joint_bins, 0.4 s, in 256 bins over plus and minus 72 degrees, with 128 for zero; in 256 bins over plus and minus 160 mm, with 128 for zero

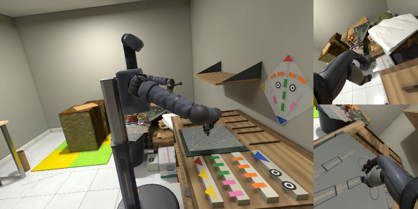R joints 61 44 -88 91 100 -39 -48, 499 -104 895, 1 8 -100, 18 98 8, 14, tips 15 33 124, 24 61 125, 7 61 125, -10 40 66, -21 39 59. L joints 68 77 -82 122 52 -108 134, 399 440 1024, 0 0 -100, 0 -100 0, 33, tips 15 -23 125, 24 -71 126, 6 -71 125, -10 -40 66, -21 -39 59. Torso joints 802. Base. Camera 19 -1043 1427, 15 95 -27, 98 -18 -11

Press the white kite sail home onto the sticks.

129 129 128 131 127 127 131 37 128 128 128 128 128 128 128 128 128 128 128 128 128 128 128 128 128 128 128 128 128 128 87 128 128 128 128 128 128 128 128 128 128 128 128 128 128 128 128 128 128 128
